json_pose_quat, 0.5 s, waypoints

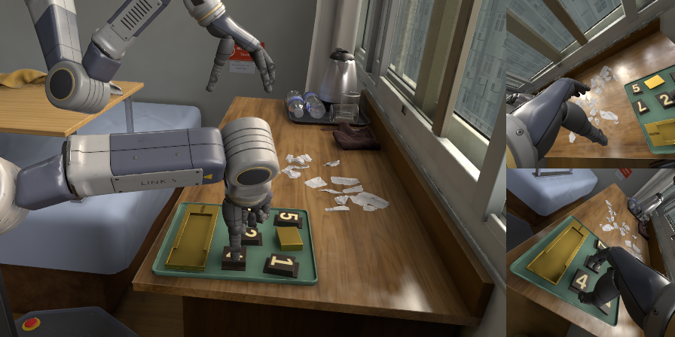R 462 -231 44, 0 0 -100, 18 98 0, 59, tips 15 10 124, 24 84 126, 6 84 125, -10 40 66, -21 39 60. L 494 2 252, 0 0 -100, -100 0 0, 96, tips 15 12 123, 21 -106 124, 4 -106 125, -13 -107 122, -28 -104 102. Camera 378 -798 439, 17 89 -41, 99 -17 5
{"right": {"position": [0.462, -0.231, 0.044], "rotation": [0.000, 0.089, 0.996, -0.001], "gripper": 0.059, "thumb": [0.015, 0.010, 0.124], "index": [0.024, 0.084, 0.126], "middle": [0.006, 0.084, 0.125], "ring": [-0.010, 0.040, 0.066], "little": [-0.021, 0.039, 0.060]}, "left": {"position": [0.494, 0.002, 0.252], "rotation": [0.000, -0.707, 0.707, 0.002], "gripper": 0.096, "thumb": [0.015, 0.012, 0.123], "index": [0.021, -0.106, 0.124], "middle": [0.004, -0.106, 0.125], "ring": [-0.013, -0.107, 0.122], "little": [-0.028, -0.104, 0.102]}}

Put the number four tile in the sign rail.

{"right": {"position": [0.461, -0.231, 0.021], "gripper": 0.042, "thumb": [0.015, 0.018, 0.124], "index": [0.024, 0.075, 0.126], "middle": [0.006, 0.073, 0.125], "ring": [-0.010, 0.040, 0.067]}, "left": {"rotation": [0.000, -0.707, 0.707, 0.001]}}
